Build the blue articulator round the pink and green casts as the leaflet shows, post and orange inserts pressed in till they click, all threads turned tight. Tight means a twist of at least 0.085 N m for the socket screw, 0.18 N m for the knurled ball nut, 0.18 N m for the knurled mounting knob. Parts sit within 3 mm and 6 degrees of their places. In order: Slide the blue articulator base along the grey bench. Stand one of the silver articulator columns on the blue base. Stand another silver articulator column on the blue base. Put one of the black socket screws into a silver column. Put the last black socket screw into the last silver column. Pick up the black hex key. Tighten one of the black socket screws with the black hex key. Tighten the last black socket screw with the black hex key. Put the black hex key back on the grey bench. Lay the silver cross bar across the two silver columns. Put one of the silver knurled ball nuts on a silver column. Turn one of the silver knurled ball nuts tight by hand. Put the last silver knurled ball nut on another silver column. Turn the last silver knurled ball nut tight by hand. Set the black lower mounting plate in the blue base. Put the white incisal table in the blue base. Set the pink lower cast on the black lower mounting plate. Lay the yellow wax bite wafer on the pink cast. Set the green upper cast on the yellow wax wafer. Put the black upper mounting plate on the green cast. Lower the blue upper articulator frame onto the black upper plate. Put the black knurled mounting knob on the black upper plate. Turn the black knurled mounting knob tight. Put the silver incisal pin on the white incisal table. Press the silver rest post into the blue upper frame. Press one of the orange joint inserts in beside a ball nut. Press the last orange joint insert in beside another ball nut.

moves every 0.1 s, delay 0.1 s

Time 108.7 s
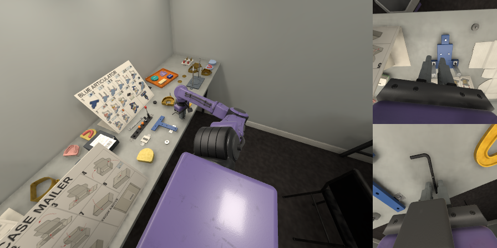C551 R492666398500600500568500573017e555607344 L381624174500600500442500419018e438573113 E433552

R500500500500500500483
hold
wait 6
E505500
E520500
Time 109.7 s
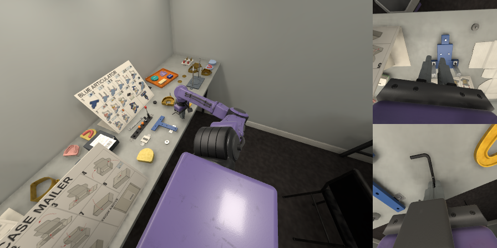C551 R492666398500600500568500573004e555607344 L381624174500600500442500419018e438573113 E433552

E544500
E574500
E603500
E629500
